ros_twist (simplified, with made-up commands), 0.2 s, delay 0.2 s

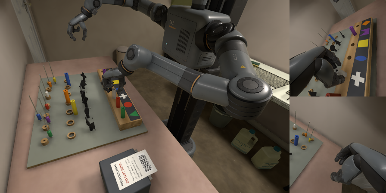R 558 -368 1021, 0 1 -100, 99 -10 0, 34, tips 16 21 123, 26 72 124, 6 73 125, -13 40 67. L 473 59 914, 4 1 -100, -69 72 -2, 30, tips 17 -23 123, 25 -68 124, 6 -69 124, -13 -42 62. Base. Camera 621 606 1315, -40 -69 -60, -90 43 10

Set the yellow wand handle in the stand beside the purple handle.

right_twist: {linear: {x: 0.000, y: 0.000, z: 0.000}, angular: {x: 0.00, y: 0.00, z: 0.00}}
right_gripper: {position: 0.035}
right_thumb: {thumb_x: 0.000, thumb_y: 0.000, thumb_z: 0.000}
right_index: {index_x: 0.000, index_y: 0.000, index_z: 0.000}
right_middle: {middle_x: 0.000, middle_y: 0.000, middle_z: 0.000}
right_ring: {ring_x: 0.000, ring_y: 0.000, ring_z: 0.000}
left_twist: {linear: {x: 0.203, y: 0.013, z: 0.086}, angular: {x: -0.04, y: 0.03, z: 0.32}}
left_gripper: {position: 0.039}
left_thumb: {thumb_x: 0.000, thumb_y: 0.000, thumb_z: 0.000}
left_index: {index_x: 0.000, index_y: 0.000, index_z: 0.000}
left_middle: {middle_x: 0.000, middle_y: 0.000, middle_z: 0.000}
left_ring: {ring_x: 0.001, ring_y: 0.004, ring_z: 0.005}
cmd_vel: {linear: {x: 0.000, y: 0.000}, angular: {z: 0.00}}
